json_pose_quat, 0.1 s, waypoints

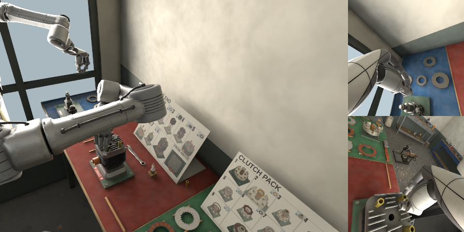R 429 -24 1047, -1 1 -100, -63 -78 0, 8, tips 16 33 134, 17 67 135, 7 47 77, -11 43 71. L 504 439 1169, 0 0 -100, -87 -50 0, 0, tips 19 -44 122, 19 -57 123, 7 -47 74, -11 -45 65. Base. Camera 155 -748 1757, 53 62 -58, 80 -59 11
{"right": {"position": [0.429, -0.024, 1.047], "rotation": [0.002, -0.943, 0.332, 0.007], "gripper": 0.008, "thumb": [0.016, 0.033, 0.134], "index": [0.017, 0.067, 0.135], "middle": [0.007, 0.047, 0.077], "ring": [-0.011, 0.043, 0.071]}, "left": {"position": [0.504, 0.439, 1.169], "rotation": [0.000, 0.866, -0.499, 0.002], "gripper": 0.000, "thumb": [0.019, -0.044, 0.122], "index": [0.019, -0.057, 0.123], "middle": [0.007, -0.047, 0.074], "ring": [-0.011, -0.045, 0.065]}, "base": [0.000, 0.000, 0.000]}

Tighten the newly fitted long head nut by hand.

{"right": {"position": [0.429, -0.023, 1.048], "rotation": [0.001, -1.000, 0.002, 0.002], "middle": [0.007, 0.047, 0.079]}, "left": {"position": [0.504, 0.438, 1.169], "thumb": [0.019, -0.046, 0.121], "index": [0.020, -0.055, 0.123], "ring": [-0.011, -0.044, 0.066]}, "base": [0.000, 0.000, 0.001]}
